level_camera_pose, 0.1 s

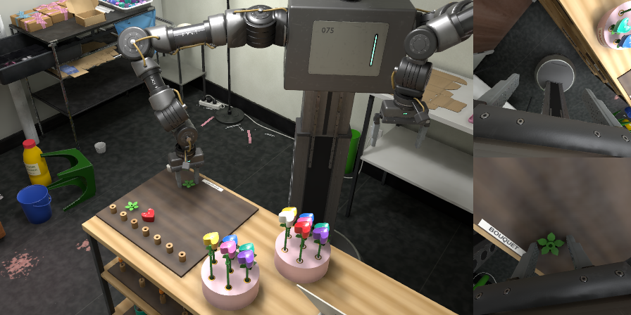R -164 1015 1211, 0 100 1, -94 0 -33, 49. L 441 723 1035, 0 100 0, -100 0 7, 110. Camera 1043, 0 60 80, 100 0 0
R459754553500600501406500467049 L610681509500600500400500507110

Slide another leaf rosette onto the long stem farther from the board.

R459754553500600500406500467050
